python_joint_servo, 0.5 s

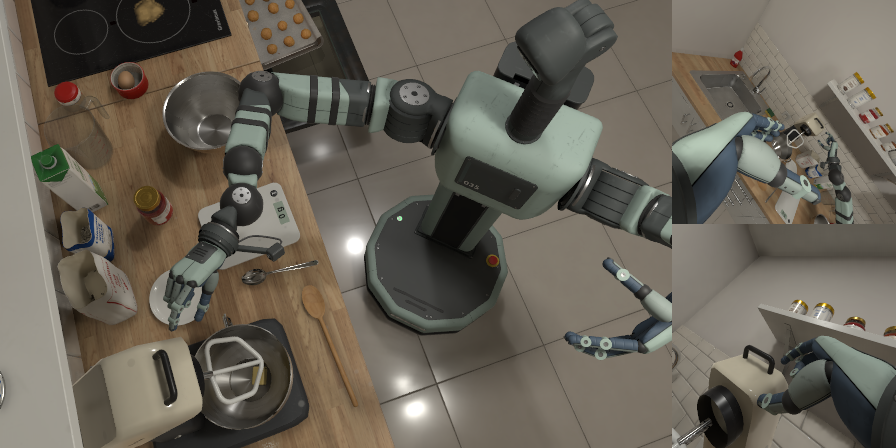R joints 103 72 105 101 20 28 -73, 634 -353 1387, 88 13 -46, 47 -17 86, 33, tips 12 8 104, 13 71 105, 5 36 62, -8 34 55. L joints 148 50 102 82 68 -39 38, 409 130 1572, 0 -100 -7, -90 -3 42, 81, tips 13 10 103, 18 -89 104, 3 -89 105, -11 -90 102. Torso joints 810. Camera 658 -88 2235, -29 -15 -95, -44 90 0
right.servo_j([1.795, 1.255, 1.828, 1.761, 0.354, 0.494, -1.270])
right.gripper.move(0.033)
right.move_thumb(0.012, 0.008, 0.104)
right.move_index(0.013, 0.071, 0.105)
right.move_middle(0.005, 0.036, 0.062)
right.move_ring(-0.008, 0.034, 0.055)
left.servo_j([2.588, 0.866, 1.781, 1.433, 1.185, -0.674, 0.656])
left.gripper.move(0.081)
left.move_thumb(0.013, 0.010, 0.103)
left.move_index(0.018, -0.089, 0.104)
left.move_middle(0.003, -0.089, 0.105)
left.move_ring(-0.011, -0.090, 0.102)
torso.move(0.810)

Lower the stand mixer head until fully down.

right.servo_j([1.837, 1.011, 1.865, 1.637, 0.391, 0.811, -1.334])
right.move_thumb(0.013, 0.007, 0.104)
right.move_index(0.013, 0.070, 0.105)
right.move_middle(0.005, 0.037, 0.062)
left.servo_j([2.589, 0.866, 1.784, 1.438, 1.185, -0.673, 0.659])
